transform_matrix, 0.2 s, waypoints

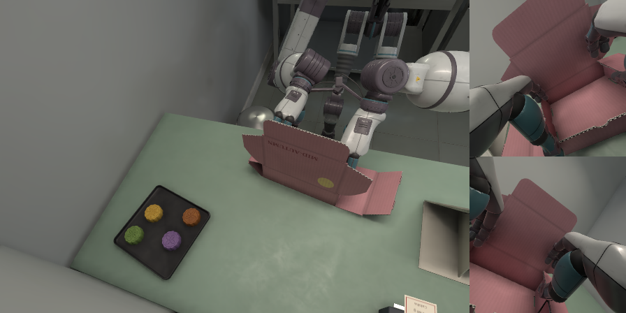R 792 -235 989, 57 -15 -81, 78 -23 59, 49, tips 22 24 153, 30 93 154, 5 93 154. L 796 -49 960, 10 -1 -99, -99 10 -10, 114, tips 21 11 153, 30 -121 155, 6 -125 153. Base. Camera 1261 -119 1654, -49 -29 -82, -32 94 -14
right matrix: 0.277 0.777 0.565 0.792 0.961 -0.229 -0.155 -0.235 0.009 0.586 -0.810 0.989; gripper: 0.049; thumb: 0.022 0.024 0.153; index: 0.030 0.093 0.154; middle: 0.005 0.093 0.154
left matrix: -0.104 -0.990 0.099 0.796 -0.995 0.104 -0.013 -0.049 0.002 -0.100 -0.995 0.960; gripper: 0.114; thumb: 0.021 0.011 0.153; index: 0.030 -0.121 0.155; middle: 0.006 -0.125 0.153
base: 0.000 0.000 0.000

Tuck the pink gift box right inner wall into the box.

right matrix: -0.205 0.783 0.587 0.784 0.978 0.140 0.155 -0.257 0.039 0.606 -0.794 1.004; gripper: 0.054; thumb: 0.022 0.021 0.153; index: 0.030 0.096 0.154; middle: 0.005 0.096 0.154
left matrix: -0.104 -0.993 0.061 0.795 -0.995 0.104 -0.007 -0.049 0.000 -0.062 -0.998 0.951; gripper: 0.099; thumb: 0.021 0.009 0.154; middle: 0.006 -0.120 0.154
base: 0.000 0.000 -0.001
